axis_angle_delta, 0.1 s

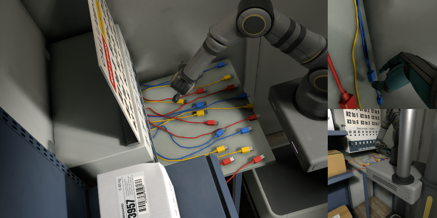R 383 -286 873, -52 -20 -83, 21 -97 10, 14, tips 12 21 104, 13 58 105, 5 36 62. Base. Camera 509 484 1883, 2 -55 -84, -96 23 -17

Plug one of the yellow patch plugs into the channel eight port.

position: 2.4 2.4 2.5; rotation: 0.06 -0.80 -0.60 13.6; thumb: 0.0 0.1 0.0; index: 0.0 -0.1 0.0; middle: 0.0 0.0 0.0
base: 0.0 0.0 0.0
